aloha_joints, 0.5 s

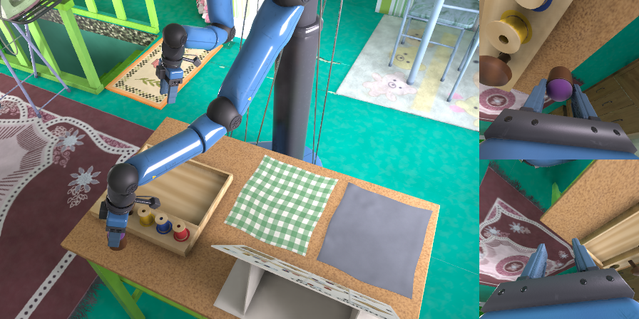R joints -31 -10 134 -9 -109 27, 367 -82 145, 30 0 -96, 0 100 0, 50. L joints 12 37 61 7 -78 -39, 713 320 105, 35 -5 -94, 43 89 11, 48. Torso joints 672. Base. Camera 665 978 1056, -30 -57 -77, -86 51 -4
[0.208, 0.642, 1.065, 0.128, -1.368, -0.682, 0.51, -0.546, -0.176, 2.336, -0.162, -1.896, 0.472, 0.53, 0.672, 0.000, 0.000, 0.000]

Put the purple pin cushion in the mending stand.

[0.019, 0.660, 1.121, 0.093, -1.478, -0.480, 0.41, -0.546, -0.176, 2.336, -0.162, -1.896, 0.472, 0.53, 0.672, 0.000, 0.000, 0.000]
